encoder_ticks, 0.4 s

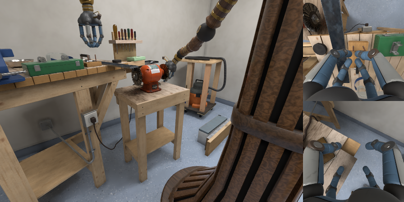R joints 7 36 37 44 17 -61 61, 852 -418 804, 53 29 -80, -18 -88 -44, 105, tips 0 -63 179, 62 0 179, 0 62 179, -63 0 179. L joints 33 69 -75 72 65 -96 -1, 823 233 1112, 0 0 -100, -82 58 0, 20, tips 0 20 179, 19 0 179, 0 -20 179, -19 0 179. Torso joints 544. Base. Camera -150 569 1123, 71 -59 -39, -64 -77 -1
2132,2454,2464,2546,2237,1359,2738,105,0,-63,179,62,0,179,0,62,179,-63,0,179,2422,2829,1195,2864,2784,951,2039,20,0,20,179,19,0,179,0,-20,179,-19,0,179,544,0,0,2048

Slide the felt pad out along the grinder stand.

2108,2437,2463,2632,2234,1302,2775,106,0,-63,179,62,0,179,0,62,179,-63,0,179,2423,2849,1210,2878,2800,926,2047,20,0,19,179,20,0,178,0,-20,179,-20,0,178,514,0,0,2048
